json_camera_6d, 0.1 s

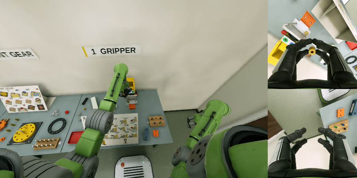R 431 264 651, 0 66 75, -96 -20 18, 32, tips 18 -24 147, 18 24 147, -18 24 147, -18 -24 146. L -82 47 740, -1 66 75, -68 55 -48, 0, tips 18 6 146, 18 -7 146, -18 -17 146, -18 16 146. Base. Camera 1686, 0 -66 -76
{"right": {"position": [0.431, 0.264, 0.651], "rotation": [-0.266, 0.727, -0.633, -0.964, -0.199, 0.176], "gripper": 0.032, "thumb": [0.018, -0.024, 0.147], "index": [0.018, 0.024, 0.147], "middle": [-0.018, 0.024, 0.147], "ring": [-0.018, -0.024, 0.146]}, "left": {"position": [-0.082, 0.047, 0.740], "rotation": [0.730, 0.517, -0.446, -0.683, 0.547, -0.484], "gripper": 0.000, "thumb": [0.018, 0.006, 0.146], "index": [0.018, -0.007, 0.146], "middle": [-0.018, -0.017, 0.146], "ring": [-0.018, 0.016, 0.146]}, "base": [0.000, 0.000, 0.000]}

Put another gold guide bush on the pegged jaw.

{"right": {"position": [0.431, 0.264, 0.651], "rotation": [-0.266, 0.727, -0.633, -0.964, -0.198, 0.177], "gripper": 0.032, "thumb": [0.018, -0.024, 0.147], "index": [0.018, 0.024, 0.147], "middle": [-0.018, 0.024, 0.146], "ring": [-0.018, -0.024, 0.146]}, "left": {"position": [-0.040, 0.042, 0.739], "rotation": [0.601, 0.601, -0.527, -0.800, 0.452, -0.395], "gripper": 0.000, "thumb": [0.018, 0.003, 0.145], "index": [0.018, -0.004, 0.144], "middle": [-0.018, -0.012, 0.145], "ring": [-0.018, 0.011, 0.145]}, "base": [0.000, 0.000, 0.000]}
